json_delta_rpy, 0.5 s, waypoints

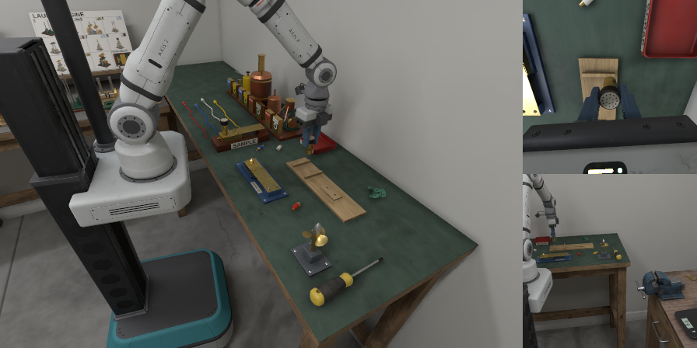R 567 -35 976, 1 0 -100, 95 30 1, 28. Camera 199 -725 1426, 23 76 -61, 96 -26 3

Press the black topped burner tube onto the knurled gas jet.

{"arm": {"position": {"x": -147.3, "y": 18.6, "z": 10.0}, "rotation": {"roll": 0.2, "pitch": 0.6, "yaw": -48.3}, "grip": 0.00}}
